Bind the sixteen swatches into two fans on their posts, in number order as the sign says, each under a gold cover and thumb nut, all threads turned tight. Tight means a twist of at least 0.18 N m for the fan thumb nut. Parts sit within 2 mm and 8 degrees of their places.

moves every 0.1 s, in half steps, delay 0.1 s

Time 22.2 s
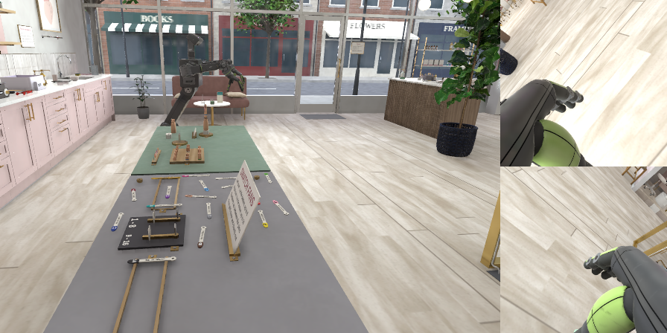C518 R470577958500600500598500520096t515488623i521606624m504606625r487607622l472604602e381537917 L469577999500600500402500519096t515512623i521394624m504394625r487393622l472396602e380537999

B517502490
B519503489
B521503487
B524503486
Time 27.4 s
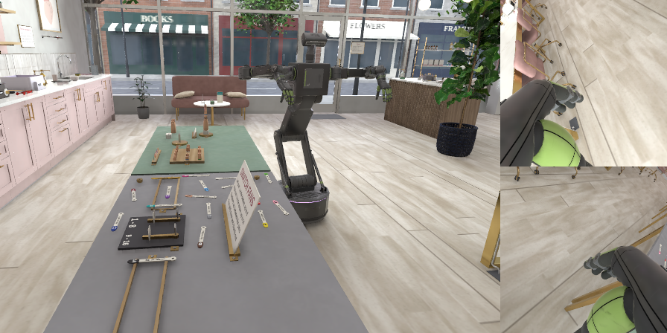C518 R561577794500600500550500413096t515488623i521606624m504606625r487607622l472604602e493537865 L736577853500600500487500599096t515512623i521394624m504394625r487393622l472396602e748537948

B547506472
B546506473
B544506474
B542506475
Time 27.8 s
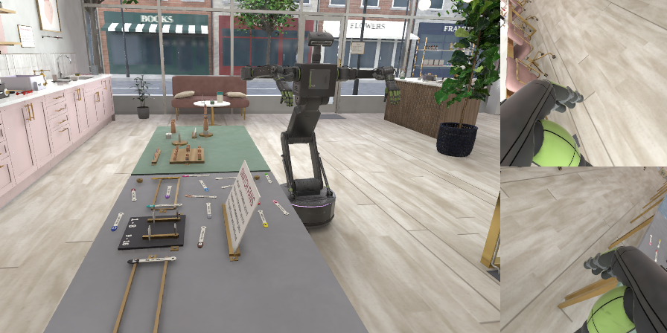C518 R558577780500600500542500409096t515488623i521606624m504606625r487607622l472604602e497537857 L738577825500600500495500600096t515512623i521394624m504394625r487393622l472396602e758537919

B539505476
B536505478
B534505480
B532504481
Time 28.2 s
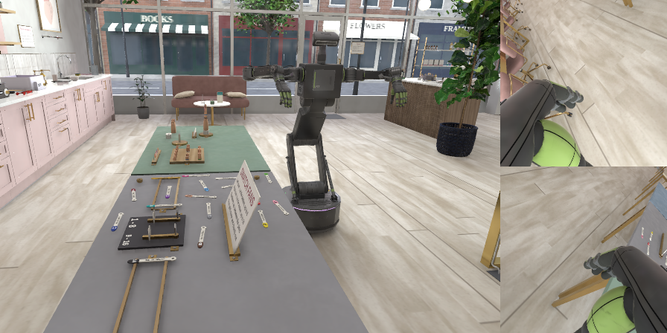C518 R556577769500600500536500407096t515488623i521606624m504606625r487607622l472604602e500537851 L738577801500600500502500600096t515512623i521394624m504394625r487393622l472396602e764537895

B529504482
B527504483
B525504485
B522503487
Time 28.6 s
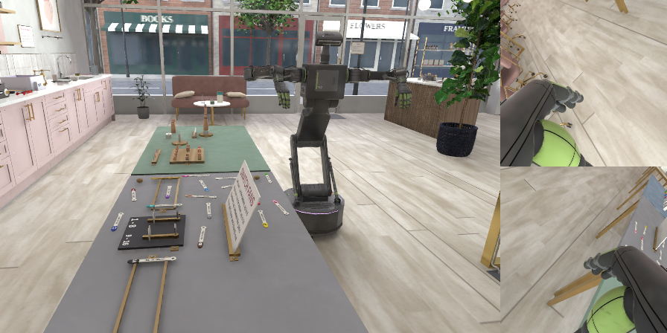C518 R553577761500600500531500405096t515488623i521606624m504606625r487607622l472604602e502537846 L737577783500600500508500600096t515512623i521394624m504394625r487393622l472396602e768537876

B519502489
B516502490
B513502492
B510502494
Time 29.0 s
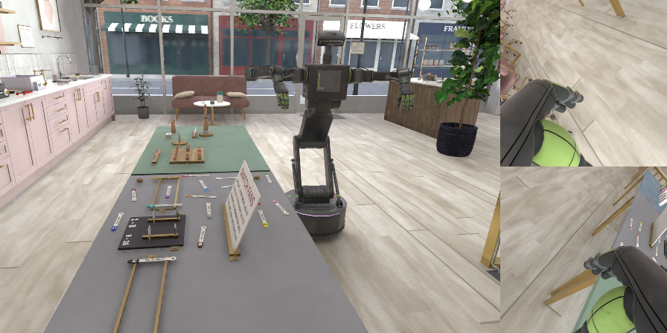C518 R551577756500600500528500404096t515488623i521606624m504606625r487607622l472604602e503537843 L735577772500600500511500599096t515512623i521394624m504394625r487393622l472396602e770537865

B508501495
B506501496
hold
B502501499
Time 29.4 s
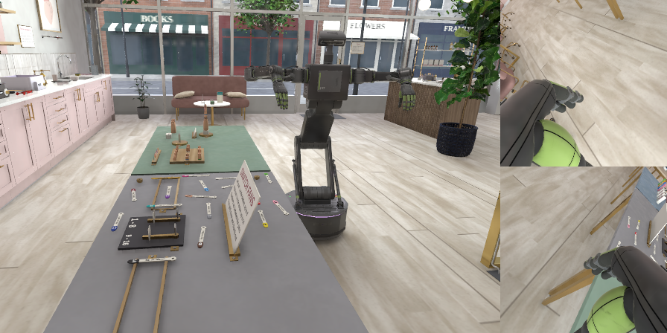C518 R550577754500600500527500404096t515488623i521606624m504606625r487607622l472604602e503537842 L735577768500600500512500599096t515512623i521394624m504394625r487393622l472396602e770537861

B503502499
B506504497
B509506495
B512508493
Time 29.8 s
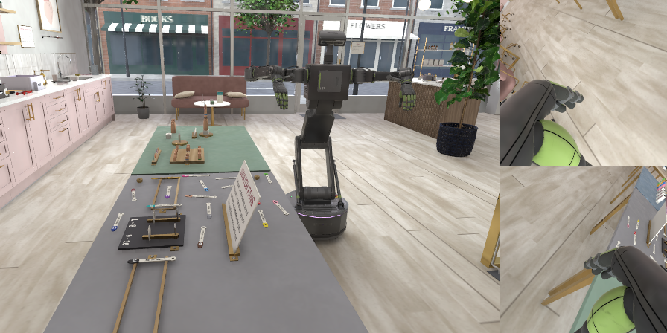C518 R551577754500600500526500403096t515488623i521606624m504606625r487607622l472604602e504537840 L735577766500600500513500599096t515512623i521394624m504394625r487393622l472396602e772537858

B516510491
B519512489
B522514488
B524515486
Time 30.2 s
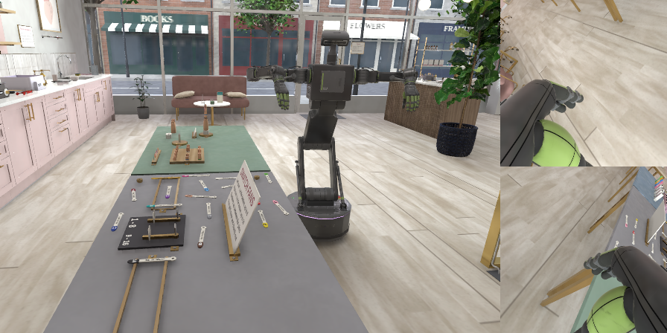C518 R553577749500600500523500403096t515488623i521606624m504606625r487607622l472604602e509537837 L737577756500600500516500599096t515512623i521394624m504394625r487393622l472396602e777537846

B526517485
B529519483
B532520482
B536522480
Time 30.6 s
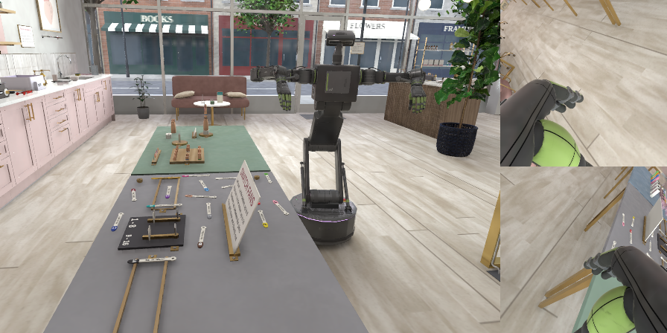C518 R555577742500600500519500402096t515488623i521606624m504606625r487607622l472604602e516537831 L740577740500600500520500598096t515512623i521394624m504394625r487393622l472396602e784537827

B538524479
B540525477
B543527476
B545528475
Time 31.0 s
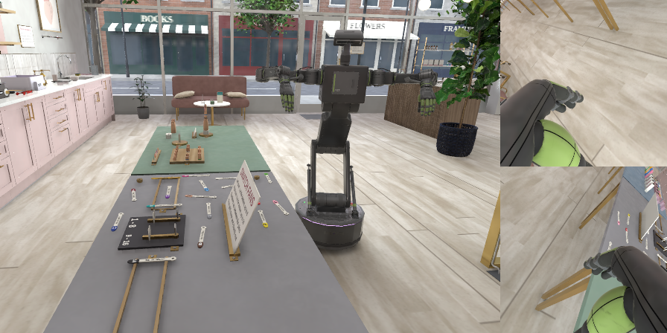C518 R559577731500600500512500401096t515488623i521606624m504606625r487607622l472604602e526537823 L743577718500600500527500596096t515512623i521394624m504394625r487393622l472396602e793537800

B547529474
B549530472
B551532471
B553533470
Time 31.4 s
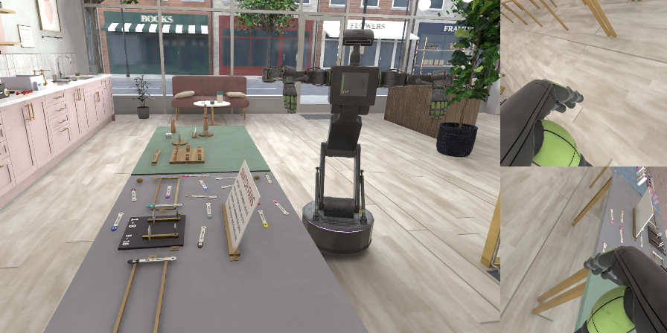C518 R562577718500600500504500400096t515488623i521606624m504606625r487607622l472604602e537537812 L745577690500600500535500594096t515512623i521394624m504394625r487393622l472396602e801537768

B555534469
B558535468
B559536467
B559536467
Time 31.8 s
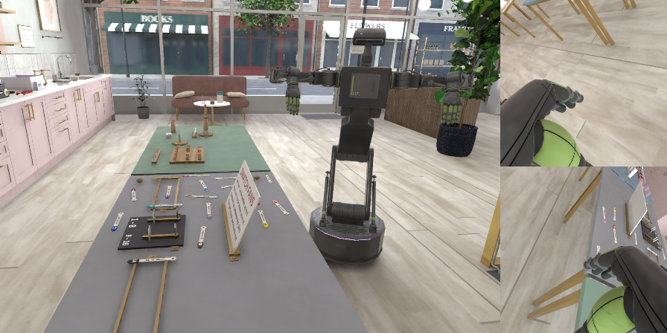C518 R565577703500600500495500400096t515488623i521606624m504606625r487607622l472604602e548537798 L744577657500600500543500590096t515512623i521394624m504394625r487393622l472396602e807537729

B561537466
B562538465
B563539464
B564539464
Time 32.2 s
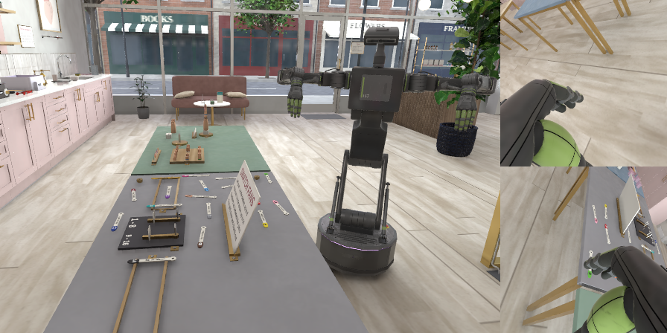C518 R565577685500600500484500401096t515488623i521606624m504606625r487607622l472604602e559537782 L739577622500600500552500585096t515512623i521394624m504394625r487393622l472396602e809537686

B565540464
B564539464
B566540463
B566540463
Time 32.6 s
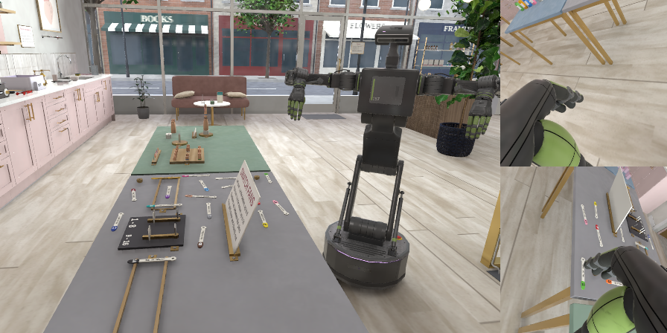C518 R565577667500600500474500404096t515488623i521606624m504606625r487607622l472604602e569537764 L730577585500600500561500579096t515512623i521394624m504394625r487393622l472396602e807537641

B567540463
B566540463
B566541463
B565540463
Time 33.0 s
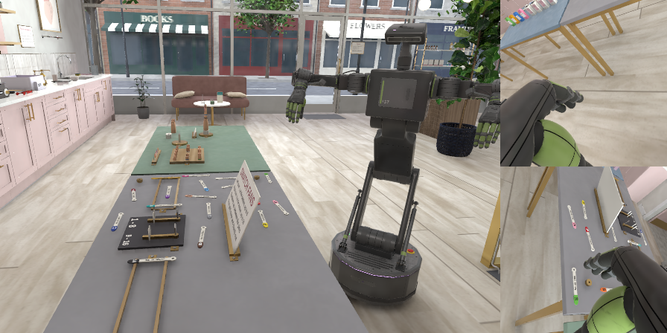C518 R561577648500600500463500407096t515488623i521606624m504606625r487607622l472604602e577537744 L717577548500600500570500572096t515512623i521394624m504394625r487393622l472396602e800537596

B566540463
B565539464
B564539465
B562538465
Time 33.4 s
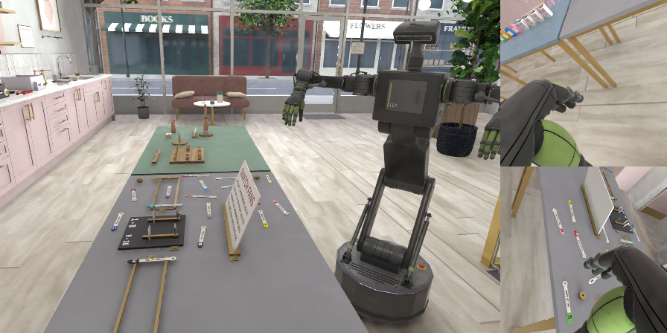C518 R556577631500600500453500412096t515488623i521606624m504606625r487607622l472604602e582537724 L700577514500600500577500564096t515512623i521394624m504394625r487393622l472396602e787537552

B561538465
B561537465
B560537466
B559536467
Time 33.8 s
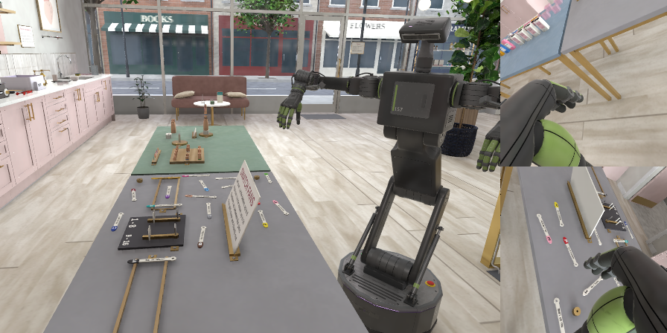C518 R550577615500600500444500417096t515488623i521606624m504606625r487607622l472604602e585537705 L680577484500600500583500555096t515512623i521394624m504394625r487393622l472396602e771537513

B557535469
B555533470
B553533470
B552532471
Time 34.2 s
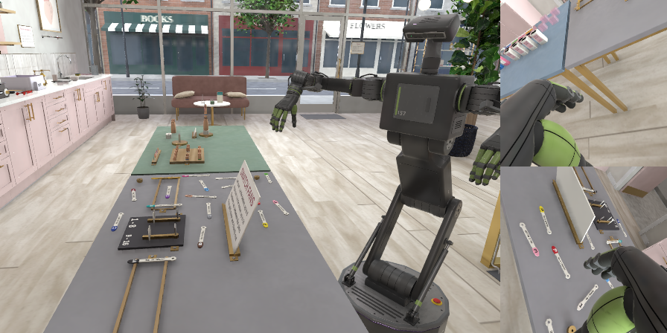C518 R542577600500600500437500423096t515488623i521606624m504606625r487607622l472604602e586537687 L660577457500600500588500547096t515512623i521394624m504394625r487393622l472396602e754537478

B549531472
B548529473
B545528474
B543527476
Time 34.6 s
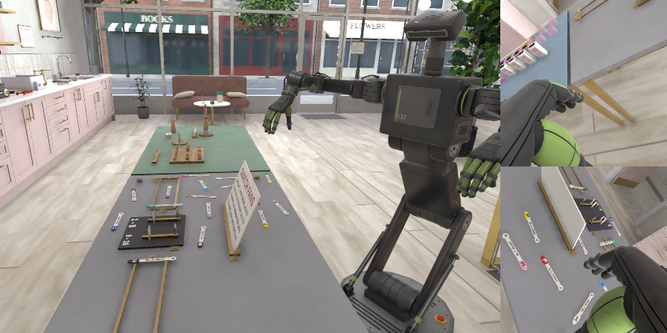C518 R535577589500600500430500428096t515488623i521606624m504606625r487607622l472604602e585537672 L640577436500600500592500540096t515512623i521394624m504394625r487393622l472396602e736537450

B540525478
B538524479
B535522480
B532521481
